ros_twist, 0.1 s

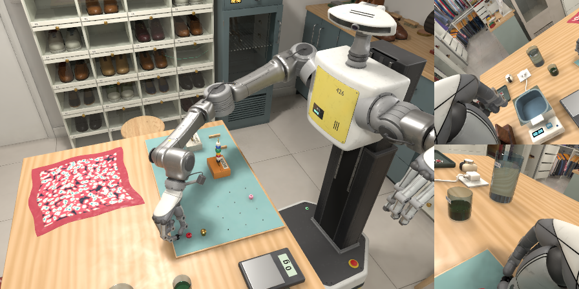R 770 157 20, -14 31 -94, 91 41 0, 1, tips 18 38 122, 19 64 124, 7 47 79, -10 43 70. L 398 546 416, 0 0 -100, -100 0 0, 104, tips 9 10 133, 25 -112 135, 6 -113 135, -11 -113 131. Base. Camera 911 792 888, -31 -72 -62, -92 40 -1

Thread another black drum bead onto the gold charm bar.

right_twist: {linear: {x: -0.002, y: -0.003, z: 0.019}, angular: {x: 0.00, y: 0.00, z: 0.00}}
right_gripper: {position: 0.000}
right_thumb: {thumb_x: 0.000, thumb_y: 0.000, thumb_z: 0.000}
right_index: {index_x: 0.000, index_y: 0.000, index_z: 0.000}
right_middle: {middle_x: 0.000, middle_y: 0.000, middle_z: 0.000}
right_ring: {ring_x: 0.000, ring_y: 0.000, ring_z: 0.000}
left_twist: {linear: {x: 0.000, y: 0.000, z: 0.000}, angular: {x: 0.00, y: 0.00, z: 0.00}}
left_gripper: {position: 0.104}
left_thumb: {thumb_x: 0.000, thumb_y: 0.000, thumb_z: 0.000}
left_index: {index_x: 0.000, index_y: 0.000, index_z: 0.000}
left_middle: {middle_x: 0.000, middle_y: 0.000, middle_z: 0.000}
left_ring: {ring_x: 0.000, ring_y: 0.000, ring_z: 0.000}
cmd_vel: {linear: {x: 0.000, y: 0.000}, angular: {z: 0.00}}
